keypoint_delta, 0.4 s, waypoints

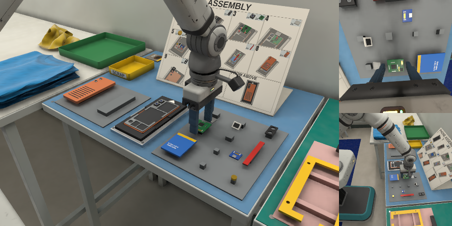R 75 425 608, -1 100 1, -61 0 -79, 58. Base. Camera 450, -1 54 84, 100 2 0

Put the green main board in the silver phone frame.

R500500500490500487511500513 B500500500
